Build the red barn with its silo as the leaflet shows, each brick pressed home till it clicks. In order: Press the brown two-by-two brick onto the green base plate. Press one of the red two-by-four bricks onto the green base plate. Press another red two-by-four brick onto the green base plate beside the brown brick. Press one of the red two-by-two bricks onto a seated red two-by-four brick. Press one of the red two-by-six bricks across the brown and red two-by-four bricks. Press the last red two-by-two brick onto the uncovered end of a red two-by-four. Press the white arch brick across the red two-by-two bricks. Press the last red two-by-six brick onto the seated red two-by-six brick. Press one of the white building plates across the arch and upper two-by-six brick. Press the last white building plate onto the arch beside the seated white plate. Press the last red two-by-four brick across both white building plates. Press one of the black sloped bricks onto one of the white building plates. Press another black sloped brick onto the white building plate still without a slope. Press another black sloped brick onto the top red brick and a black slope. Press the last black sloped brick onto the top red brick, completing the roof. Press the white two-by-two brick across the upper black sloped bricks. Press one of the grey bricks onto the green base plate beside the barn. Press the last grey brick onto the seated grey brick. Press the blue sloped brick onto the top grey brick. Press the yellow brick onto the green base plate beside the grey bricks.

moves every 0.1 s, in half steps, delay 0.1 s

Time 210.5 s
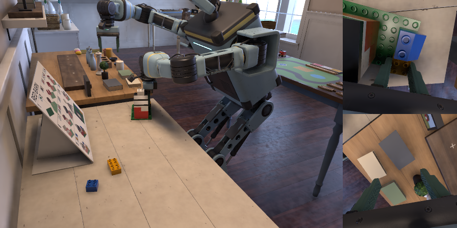C526 R418584607500600500401500490077e458540671 L472637558499600500489500599031e511571492

hold
L500504500500500500515
hold
hold
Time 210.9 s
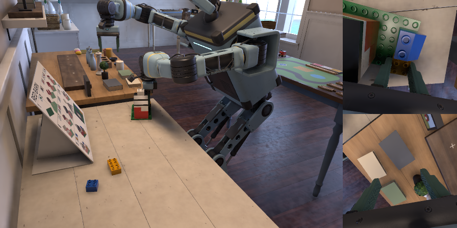C526 R418584607500600500401500490077e458540671 L472637557499600500489500599035e511571493

hold
L500498500
L501476499
L502448496e502464490
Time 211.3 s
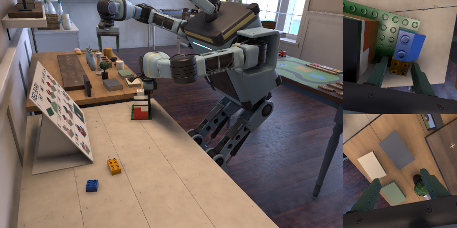C526 R418584607500600500401500490077e458540671 L472637557499600500489500599046e511571493

L503424492
L506410486
L507404481
L508404476
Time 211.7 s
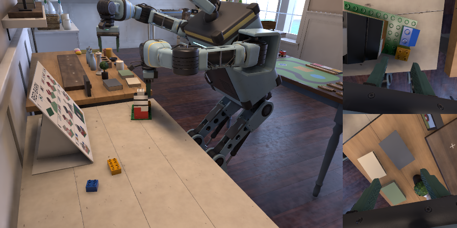C526 R418584607500600500401500490077e458540671 L473620555499600500489499599046e512562490

L510404475500500497500
L510404475
L507406475499500499500
L508412476
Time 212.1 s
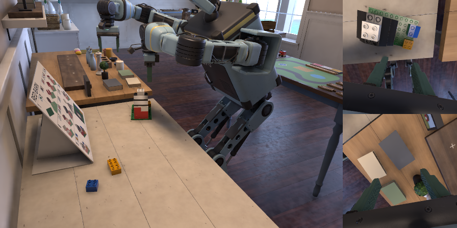C526 R418584607500600500401500490077e458540671 L475599550499600501489499599046e515552485

L507428481
L506448486
L503474495
L500492497
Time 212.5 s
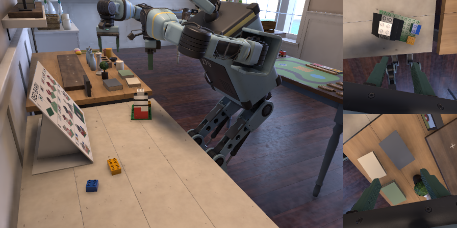C526 R418584607500600500401500490077e458540671 L476585546500600500489500599046e518544484

hold
hold
hold
hold
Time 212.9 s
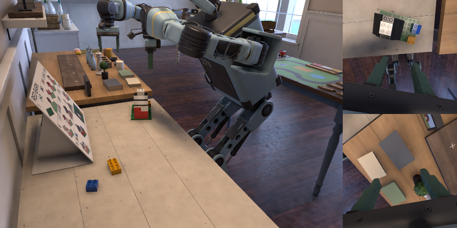C526 R418584607500600500401500490077e458540671 L476585546500600500489500599046e518543483

hold
hold
hold
hold
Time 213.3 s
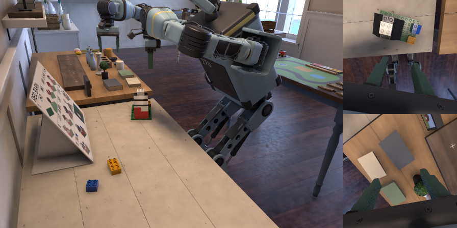C526 R418584607500600500401500490077e458540671 L476585546500600500489500599046e518543483

done
